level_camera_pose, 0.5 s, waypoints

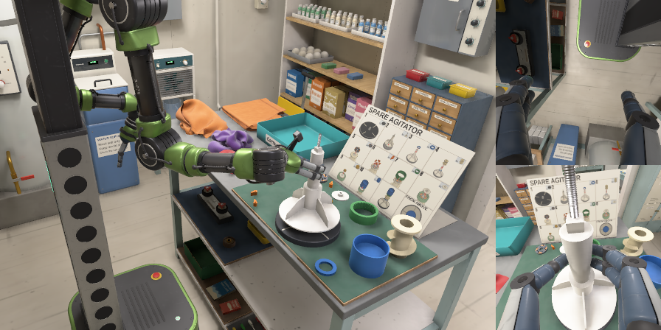R 204 560 970, 78 43 45, 50 0 -86, 28, tips 0 -21 144, 12 24 146, -12 23 146. L -425 801 1415, 9 99 5, -86 10 -50, 126, tips 0 75 145, 12 -74 147, -12 -74 147. Base. Camera 1645, 2 50 87, 100 -3 0
R551640492578543545550500414028t500500500i500500500m500500500 L394700604509599505414510450126t500500500i500500500m500500500 B500500500

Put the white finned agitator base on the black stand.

R551647492578542545550500414013t500530486i500471489m500472489
